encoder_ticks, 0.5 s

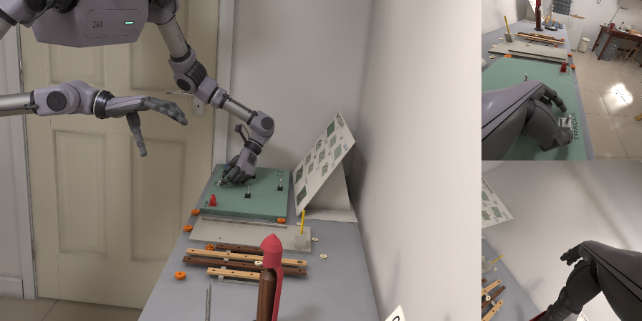R joints -35 30 140 -161 20 168, 351 -150 346, 70 8 -71, 60 48 64, 96, tips 15 -12 123, 26 105 124, 5 106 125, -16 106 122, -40 102 103. L joints -5 36 64 78 -90 -60, 202 419 37, -63 -26 -73, -58 78 22, 20, tips 15 -24 124, 23 -74 126, 5 -44 73, -11 -40 65, -27 -38 59. Torso joints 579. Base. Camera 1062 -1124 690, -44 84 -31, 88 48 6
1645,2387,3645,213,2280,3963,96,15,-12,123,26,105,124,5,106,125,-16,106,122,-40,102,103,1994,2454,2780,2932,1024,1367,20,15,-24,124,23,-74,126,5,-44,73,-11,-40,65,-27,-38,59,579,0,0,2048

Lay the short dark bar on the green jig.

1645,2389,3646,210,2281,3967,96,15,-12,123,26,105,124,5,106,125,-16,106,122,-40,102,103,1927,2473,3068,2919,1104,1511,18,15,-24,124,22,-70,125,5,-44,74,-11,-40,66,-27,-38,59,579,0,0,2048
